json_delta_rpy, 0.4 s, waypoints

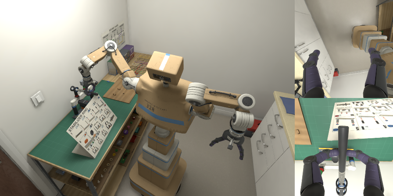R 160 -583 275, 0 1 -100, 98 17 1, 14, tips 0 -18 129, 0 12 130. L 223 453 385, 0 0 -100, 0 -100 0, 126, tips 0 75 146, 0 -74 147. Base. Camera 866 364 1164, -66 -39 -65, -52 86 1

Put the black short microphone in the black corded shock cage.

{"right": {"position": {"x": 2.3, "y": -9.0, "z": -0.5}, "rotation": {"roll": -0.1, "pitch": 0.0, "yaw": 0.0}, "grip": 0.00, "thumb": {"thumb_x": 0.0, "thumb_y": 17.2, "thumb_z": -10.5}, "index": {"index_x": 0.0, "index_y": -26.3, "index_z": -19.7}}, "left": {"position": {"x": 0.0, "y": 0.1, "z": 0.0}, "rotation": {"roll": 0.0, "pitch": -0.1, "yaw": 0.0}}, "base": {"forward": 0.1, "left": 0.0, "turn_left": 0.0}}
